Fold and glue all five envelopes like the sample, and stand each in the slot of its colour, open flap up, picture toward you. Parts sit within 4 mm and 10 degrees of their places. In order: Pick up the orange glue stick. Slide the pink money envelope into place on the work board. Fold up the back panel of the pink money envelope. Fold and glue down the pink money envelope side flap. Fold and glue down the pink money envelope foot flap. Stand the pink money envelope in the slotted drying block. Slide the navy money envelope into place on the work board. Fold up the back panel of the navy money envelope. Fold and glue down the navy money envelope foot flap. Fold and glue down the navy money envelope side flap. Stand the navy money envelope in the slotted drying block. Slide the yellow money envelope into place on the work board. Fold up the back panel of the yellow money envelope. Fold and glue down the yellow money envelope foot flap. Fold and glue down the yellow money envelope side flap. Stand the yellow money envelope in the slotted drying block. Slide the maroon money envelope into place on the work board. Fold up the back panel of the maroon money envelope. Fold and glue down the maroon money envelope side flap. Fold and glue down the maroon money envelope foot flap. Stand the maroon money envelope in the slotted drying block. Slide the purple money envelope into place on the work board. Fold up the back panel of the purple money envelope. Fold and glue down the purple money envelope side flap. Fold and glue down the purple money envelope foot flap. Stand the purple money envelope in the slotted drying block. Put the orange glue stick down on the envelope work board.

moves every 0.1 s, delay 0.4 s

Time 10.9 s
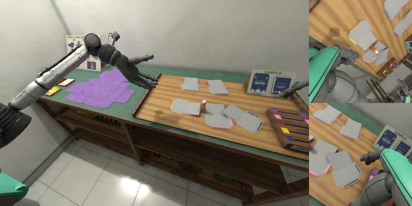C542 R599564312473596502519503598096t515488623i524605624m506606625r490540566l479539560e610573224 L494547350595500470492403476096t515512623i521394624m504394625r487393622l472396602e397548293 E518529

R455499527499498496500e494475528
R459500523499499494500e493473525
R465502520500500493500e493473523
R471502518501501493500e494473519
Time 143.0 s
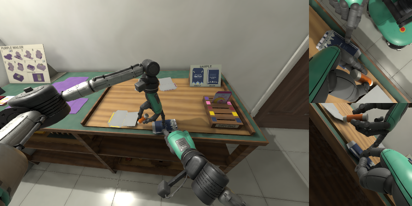C542 R512610309499591541466461586000t533578594i529611621m506540564r490537558l478538554e587597219 L479593330437578497426441533012t516468624i521441627m504442626r481361603l480463555e419547306 E518529

R500505501i500498501
hold
R500500500i500499501
R499494500i500498501
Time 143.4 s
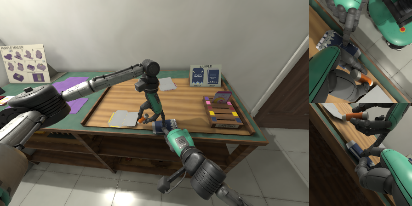C542 R512611311499591541466461586000t533578594i529612620m506540564r490537558l478538554e586597219 L479593330437578497426441533012t516468624i521441627m504442626r481361603l480463555e419547306 E518529

R500488501i500497501e503497507
R509490504496497506500i500498501
R519496506492495511500
R522500508491494514500i500501500
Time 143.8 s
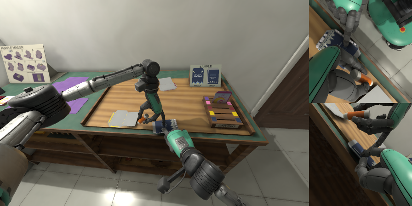C542 R511612311499591541466461586000t533578594i529612620m506540564r490537558l478538554e586597219 L479593330437578497426441533012t516468624i521441627m504442626r480359601l480463555e419547306 E518529

R519501511491493515500
R513502518490493515500
R508502524490494515500
R505502527490494515500
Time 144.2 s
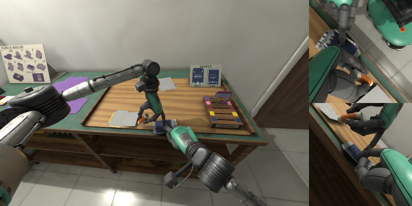C542 R515609312491593536465463586000t533578594i529609622m506540564r490537558l478538554e591593220 L479593330437578497426441533012t516468624i521441627m504442626r480359601l480463555e419547306 E518529

R504504526491494514500
R502508517495496509500
R500512506498499504500 L499503500
R499509499 L499497499
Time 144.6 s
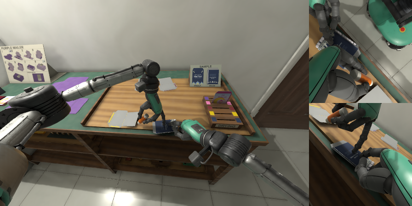C542 R519609318468592521464467588000t533578594i529610621m506540564r490537558l478538554e599586224 L479593330437577497426441533012t516468624i521441627m504442626r480359601l480463555e419547306 E518529

R500504499i500499500 L499490499
L499489498r500501501
R500503498 L499493497
R499503493i499498501r499501501 L499497495
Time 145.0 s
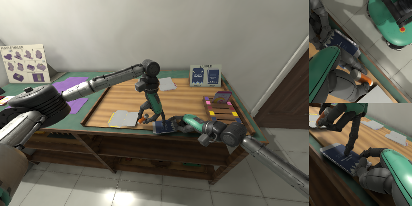C542 R520612325454588512463470588000t533578594i529611621m506540564r490537558l478538554e599584229 L479593330437578497426441533012t516468624i521441627m504442626r481359601l480463555e419547306 E518529

R498502487i499497501 L498497495
R498502483 L498497495
R498502482i499496502 L498497495
R498502482i499496502 L499497494
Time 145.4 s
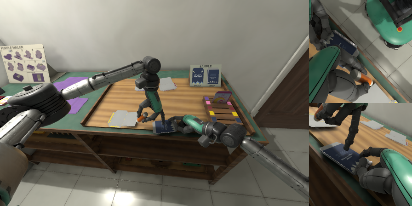C542 R520612325454588512464469588000t533578594i530611621m506540564r490537558l478538554e599584229 L479590329435576497428439533012t516468624i521441627m504442626r479360601l480463555e420546307 E518529

R497502484i499495502r500500499 L499499495
R498502489 L499505497
L499511499
Ri499495502r501499499 L499514500
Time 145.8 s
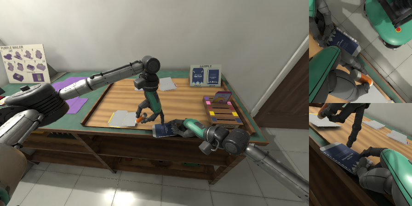C542 R519612319454588512464469588000t533578594i529612620m506540564r490538559l478538554e601584225 L478589327434575497428439533012t516468624i521441627m504442626r479360602l480463555e418546306 E518529

R500501499 L500513500
R499494499 L500508500
R500488498
R510486494i499499500r500500501 Lr498503503
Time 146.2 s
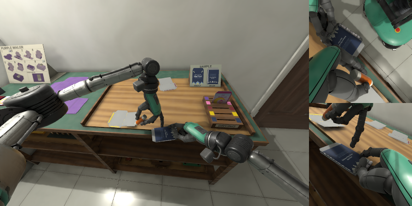C542 R519612315454588512464469588000t533578594i529611621m506540564r490538559l478538554e602584222 L478591326434575497428439533012t516468624i521441627m504442626r479360602l480463555e418547306 E518529

R522491488i500502499 L499504500r498504504
R528498484i501503499
R527504484i501503499
R517504490 Lr497504503
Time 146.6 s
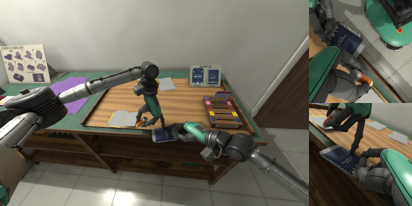C542 R518610315454588512464469588000t533578594i528607623m506540564r491537558l478538554e602584222 L478593326436577497427440533012t516468624i521441627m504442626r481358600l480463555e417548305 E518529

hold
hold
hold
hold
